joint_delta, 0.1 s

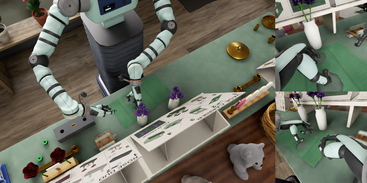R joints 34 60 -39 73 140 -72 13, 468 -284 915, -43 66 -62, 90 38 -23, 0, tips 27 66 80, 25 92 101, 4 34 53. L joints 65 7 -77 69 35 -60 129, 513 -161 882, 7 -52 -85, -99 -13 0, 25, tips 13 -14 91, 13 -65 91, 5 -37 62. Torso joints 317. Base. Camera 969 -357 1962, -42 22 -88, 50 87 -2

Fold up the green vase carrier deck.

R502498499499499500501500t501500500i500500500m500500500 L499505501504501500499499i500500500m499500500 B500500500
